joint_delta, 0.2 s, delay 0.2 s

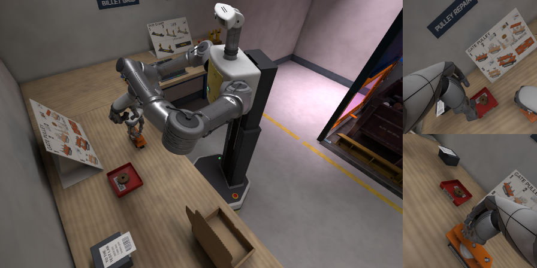R joints 54 33 -63 124 37 -79 50, 546 33 114, 0 0 -100, 75 66 0, 11, tips 16 37 134, 25 65 135, 7 63 135, -11 46 61. L joints 92 63 -66 114 -109 94 -95, 570 159 318, 0 0 -100, -96 -27 0, 22, tips 15 -24 122, 17 -78 124, 7 -47 80, -11 -44 71. Torso joints 758. Base. Camera 460 879 938, -22 -66 -72, -96 27 4

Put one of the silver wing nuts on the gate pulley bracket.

R481500494496477516500489t499507498i499496499m500499499r500500499 L500500500500500500500501t500500500i500501500m500500500r500500500 B500500500
